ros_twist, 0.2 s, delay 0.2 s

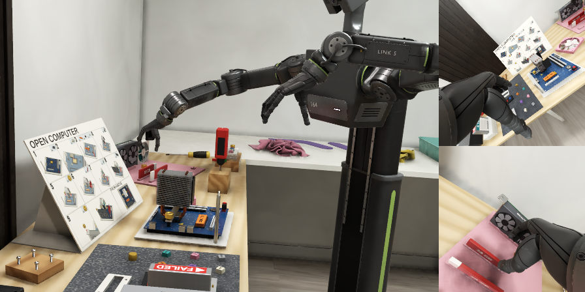R 554 -478 120, 0 1 -100, 67 -74 0, 48, tips 13 9 105, 20 70 106, 5 70 106, -8 34 55, -18 33 50. L 494 294 351, 0 0 -100, -87 50 0, 81, tips 13 10 103, 18 -89 104, 3 -90 105, -11 -90 102, -24 -88 86. Base. Camera 1178 1237 513, -47 -86 -20, -88 46 6

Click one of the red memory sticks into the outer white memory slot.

right_twist: {linear: {x: 0.001, y: 0.004, z: -0.027}, angular: {x: 0.00, y: 0.00, z: 0.00}}
right_gripper: {position: 0.021}
right_thumb: {thumb_x: 0.000, thumb_y: 0.025, thumb_z: -0.007}
right_index: {index_x: 0.000, index_y: -0.018, index_z: -0.002}
right_middle: {middle_x: 0.000, middle_y: -0.016, middle_z: -0.005}
right_ring: {ring_x: 0.000, ring_y: 0.000, ring_z: 0.000}
right_little: {little_x: 0.000, little_y: 0.000, little_z: 0.000}
left_twist: {linear: {x: 0.000, y: 0.000, z: 0.000}, angular: {x: 0.00, y: 0.00, z: 0.00}}
left_gripper: {position: 0.081}
left_thumb: {thumb_x: 0.000, thumb_y: 0.000, thumb_z: 0.000}
left_index: {index_x: 0.000, index_y: 0.000, index_z: 0.000}
left_middle: {middle_x: 0.000, middle_y: 0.000, middle_z: 0.000}
left_ring: {ring_x: 0.000, ring_y: 0.000, ring_z: 0.000}
left_little: {little_x: 0.000, little_y: 0.000, little_z: 0.000}
cmd_vel: {linear: {x: 0.000, y: 0.000}, angular: {z: 0.00}}
